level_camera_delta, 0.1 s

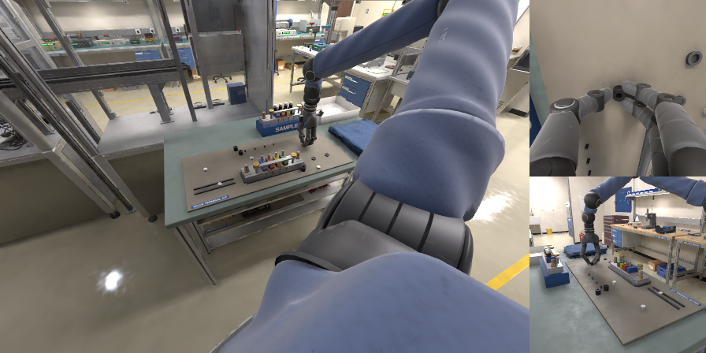R 213 547 834, 0 100 0, 37 0 -93, 13, tips 0 -20 176, 15 17 178, -15 16 179. Base. Head -48 44. Camera 585, 0 70 72, 100 0 0

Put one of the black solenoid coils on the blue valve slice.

R500500500500500500487t500503501i500496500m500498500 B500500500 E500500
